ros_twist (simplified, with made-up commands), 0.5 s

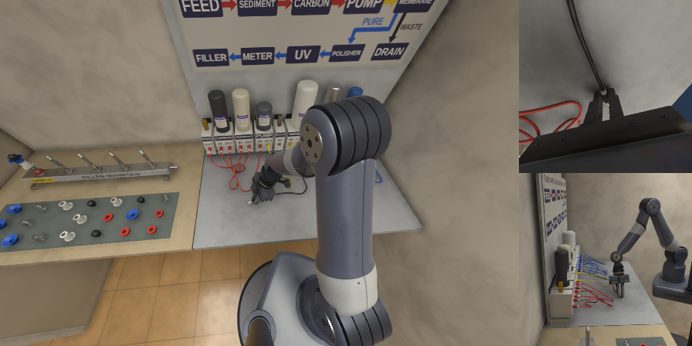R 309 330 15, -25 26 -93, -73 -69 1, 13. Base. Head 23 54. Camera 8 183 678, 54 23 -81, 39 -92 0

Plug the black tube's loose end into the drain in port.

twist: {linear: {x: 0.037, y: -0.004, z: 0.122}, angular: {x: 0.00, y: 0.00, z: -0.38}}
gripper: {position: 0.000}
cmd_vel: {linear: {x: 0.000, y: 0.000}, angular: {z: 0.000}}
head: {pan: 0.00, tilt: 0.00}
